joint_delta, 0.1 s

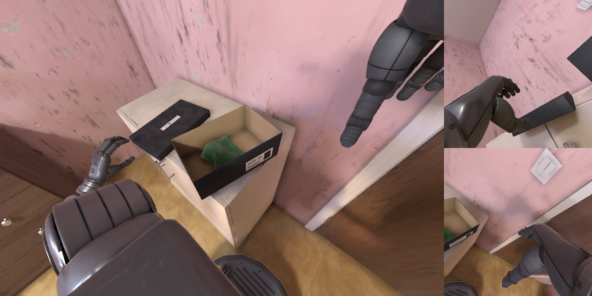R joints 141 10 -79 104 -83 100 -86, 364 52 344, 0 0 -100, 100 0 0, 96, tips 15 -12 123, 21 106 124, 4 106 125, -13 107 122, -28 104 102. L joints -16 3 92 99 132 -67 -84, 135 609 64, 91 27 -30, -28 -11 -95, 64, tips 15 -7 124, 21 -86 125, 4 -86 125, -12 -87 121, -28 -89 109. Torso joints 185. Camera 129 59 483, 42 50 -76, 68 -72 -11

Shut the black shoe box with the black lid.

L548522507390562393424500t500500500i500500500m500500500r500500500l500500500
